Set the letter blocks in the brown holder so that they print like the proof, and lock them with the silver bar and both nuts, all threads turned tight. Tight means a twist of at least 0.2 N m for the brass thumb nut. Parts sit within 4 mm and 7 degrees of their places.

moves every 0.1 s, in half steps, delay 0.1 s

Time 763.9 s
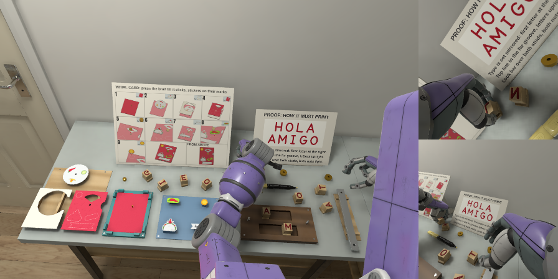C548 R623692385452587508491486599036t515521625i524572625m506572625r490541566e681617301 L540717417475597504484500401025t515474624i524434626m507434625r490460566e511676325

Lt502486497i499507498m499506498r500499498
Lt503477493i498511497m499510496r500500497
L500496500t502479493m499509496r500500497
L501474499500502500500t502481495i499511497m500509497r500500497
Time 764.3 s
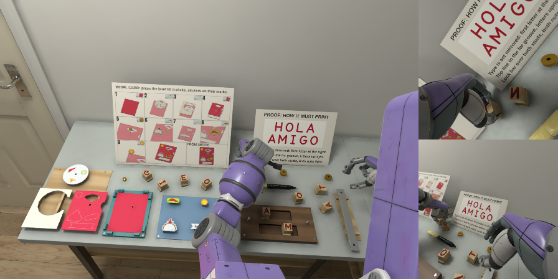C548 R623692385452587508491486599036t515521625i524572625m506572625r490541566e681617301 L540717417475597504484500401021t515472624i524436625m506436625r490459564e511676325

L503450497500506500500t501484495r500500497
L507448487500522500500t501485496i499510497m500508497r500500497
L509462475500540500500t501487497i499508498m499507498r500500497
L513480462500558500500t501489497i499507498m499505498r500499497
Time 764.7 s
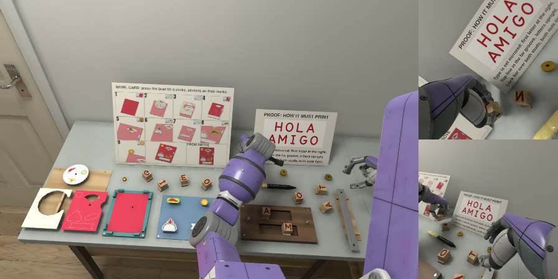C548 R623692385452587508491486599036t515521625i524572625m506572625r490541566e681617301 L541709416475597506477500403021t515472624i524437626m507436625r490460560e509675326

L518490455500572500500t501490497i499506498r500499497
L518498449497580500500t501491498i499505499m500504499
L519498448499586499500t501491498m500503499r500499499
L521498447499588499500t501489498m500504499
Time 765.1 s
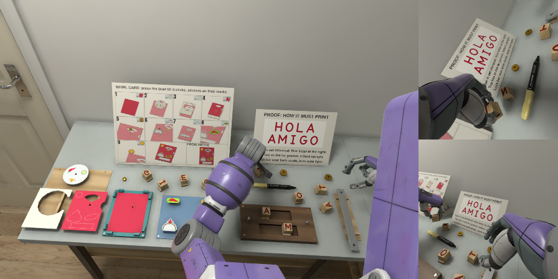C548 R623692384452587508491486599036t515521625i524572625m506572625r490541566e681617301 L544706407480596517435500424022t515473624i524437626m506436625r490459557e498677322

L521500447499588499500t501490498m500504498r500499499
L519498448499588499500t501491498r500499499
L518498449499586499500t501492498
L519498451499586499500m500503499
